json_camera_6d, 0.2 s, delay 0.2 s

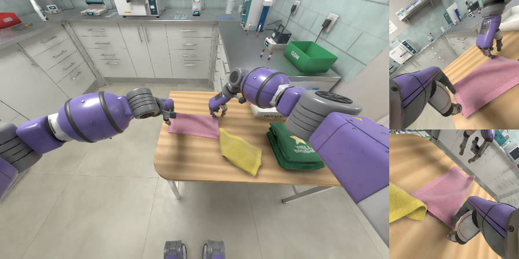R 124 -74 673, 25 52 82, -97 9 24, 10, tips 15 29 125, 15 65 126, 6 44 75, -10 40 66. L -107 -48 575, 2 55 83, -17 82 -54, 17, tips 15 -25 124, 15 -69 125, 6 -43 74, -10 -40 66. Base. Head 0 52. Camera 1309, 0 -62 -78
{"right": {"position": [0.124, -0.074, 0.673], "rotation": [-0.056, 0.849, -0.525, -0.966, 0.086, 0.242], "gripper": 0.010, "thumb": [0.015, 0.029, 0.125], "index": [0.015, 0.065, 0.126], "middle": [0.006, 0.044, 0.075], "ring": [-0.010, 0.040, 0.066]}, "left": {"position": [-0.107, -0.048, 0.575], "rotation": [0.985, 0.135, -0.110, -0.173, 0.823, -0.541], "gripper": 0.017, "thumb": [0.015, -0.025, 0.124], "index": [0.015, -0.069, 0.125], "middle": [0.006, -0.043, 0.074], "ring": [-0.010, -0.040, 0.066]}, "base": [0.000, 0.000, 0.000], "head": [-0.002, 0.902]}

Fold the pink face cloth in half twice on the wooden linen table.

{"right": {"position": [0.123, -0.073, 0.673], "rotation": [-0.035, 0.895, -0.445, -0.968, 0.081, 0.239], "gripper": 0.010, "thumb": [0.015, 0.029, 0.125], "index": [0.015, 0.065, 0.126], "middle": [0.006, 0.044, 0.075], "ring": [-0.010, 0.040, 0.066]}, "left": {"position": [-0.107, -0.048, 0.576], "rotation": [0.985, 0.135, -0.110, -0.173, 0.823, -0.541], "gripper": 0.017, "thumb": [0.015, -0.025, 0.124], "index": [0.015, -0.069, 0.125], "middle": [0.006, -0.043, 0.075], "ring": [-0.010, -0.041, 0.065]}, "base": [0.000, 0.000, 0.000], "head": [-0.001, 0.902]}
